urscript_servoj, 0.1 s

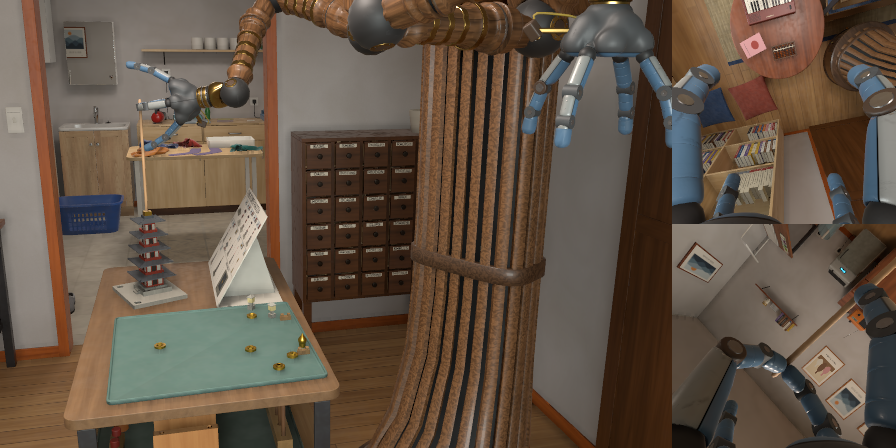R joints 98 108 -130 135 -10 -84 40, 481 -749 563, 59 -80 -15, 80 60 -1, 0, tips 0 -10 164, 117 0 177, 0 10 164, -116 0 177. L joints -15 89 73 117 -97 -105 -13, 471 563 608, 0 0 -100, 0 -100 0, 195, tips 0 110 179, 110 0 179, 0 -110 179, -110 0 179. Torso joints 594. Base. Camera 1467 983 721, -69 -67 -25, -70 72 1
servoj([1.7180, 1.8840, -2.2774, 2.3517, -0.1793, -1.4622, 0.6996]) # right
rq_move(255) # right
set_thumb([0.000, -0.010, 0.164]) # right
set_index([0.117, 0.000, 0.177]) # right
set_middle([0.000, 0.010, 0.164]) # right
set_ring([-0.116, 0.000, 0.177]) # right
servoj([-0.2617, 1.5511, 1.2740, 2.0455, -1.6923, -1.8405, -0.2268]) # left
rq_move(0) # left
set_thumb([0.000, 0.110, 0.179]) # left
set_index([0.110, 0.000, 0.179]) # left
set_middle([0.000, -0.110, 0.179]) # left
set_ring([-0.110, 0.000, 0.179]) # left
set_torso([0.594])
set_base([0.000, 0.000, 0.0000])

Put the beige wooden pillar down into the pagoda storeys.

servoj([1.7060, 1.8488, -2.3059, 2.3321, -0.2101, -1.4758, 0.7018]) # right
set_thumb([0.000, 0.005, 0.151]) # right
set_index([0.116, 0.000, 0.177]) # right
set_middle([0.000, -0.012, 0.144]) # right
servoj([-0.2635, 1.5428, 1.2844, 2.0496, -1.6809, -1.8347, -0.2261]) # left
set_torso([0.600])
set_base([0.000, 0.000, -0.0003])
